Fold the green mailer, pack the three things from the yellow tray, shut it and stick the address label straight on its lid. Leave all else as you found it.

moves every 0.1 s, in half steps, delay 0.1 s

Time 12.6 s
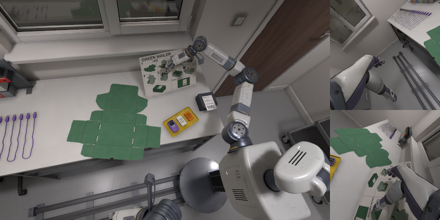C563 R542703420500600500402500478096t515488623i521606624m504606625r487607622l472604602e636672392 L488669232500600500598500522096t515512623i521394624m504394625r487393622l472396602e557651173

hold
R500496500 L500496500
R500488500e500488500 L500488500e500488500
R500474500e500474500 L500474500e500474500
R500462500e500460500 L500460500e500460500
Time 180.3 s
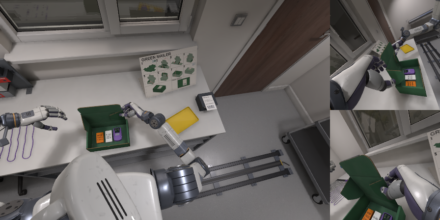C563 R463715347413546483473482595000t514538623i520553625m504551624r487549621l472550609e568711273 L397692320541591507428537441046t551463621i523398623m504406629r487415622l471417609e336653227

Lt496443459i503473482m500459480r496449477l491468482
Lt485465474i501490492l494476483
Lt488486490i501493493m501490491r499487488
Lt493496499m501493493r499495495l499494494
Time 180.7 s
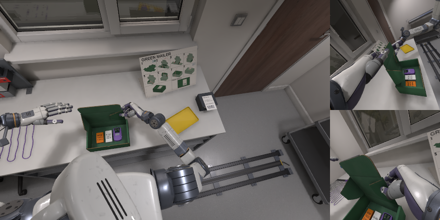C563 R463715347413546483473482595000t514538623i520553625m504551624r487549621l472550609e568711273 L397692320541591507428537441027t563400576i526361602m504354609r483360603l462383591e336653227

L512502504m500495495
R501512502 L549502513497506499500
R501514502 L584504524497512497500m500499499
L601504531497514497500
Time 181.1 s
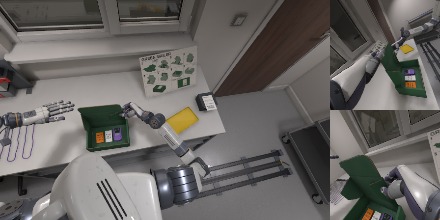C563 R463715347413546483473482595000t514538623i520553625m504551624r487549621l472550609e568711273 L400692320541591506428537442030t556396575i527357597m504347602r482355598l460377585e336656229

L604506532497514497500t501500500
L603504531496512495500
L598508526496512495500t499500500
L581518521497510497500t497499500
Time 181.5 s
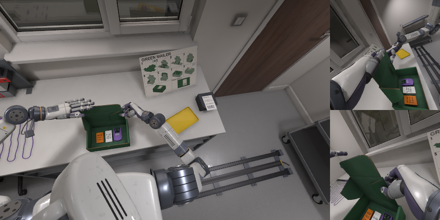C563 R463715347412545484473482595000t514538623i520553625m504551624r487549621l472550609e568711273 L424693327544590499423538449030t557397575i527357597m504347602r482355598l460377585e343669249

L561528513499508498500
L533532497t499499500
L513530481
L504524469
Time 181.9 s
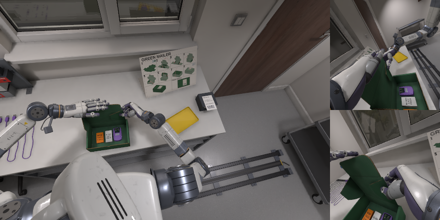C563 R463715347412545483473482595000t514538623i520553625m504551624r487549621l472550609e568711273 L435698328545589496421538452029t555396575i527357597m505347602r482355598l460377585e346673253

L505520465502500499500r501503503
L507526464507500502500t500500499r501503503
R499514504 L506536466514500504500t499500500r501502502
L504546469523500505500t501500500
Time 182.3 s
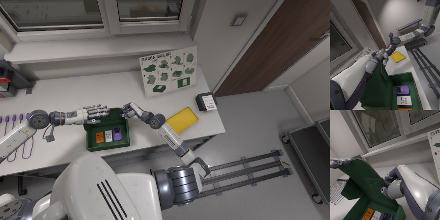C563 R463715347412545483473482595000t514537623i520552625m504550624r487549621l472550609e568711273 L436701322545589499421540453029t555396574i527357597m505347602r482354596l460377585e345673249

L505556471530500507500r501503503
L503564478532500508500
Rt496535481i499479489r501497499 L502566487532502508500r500503504
L499570496532502508500t499500500r500503503
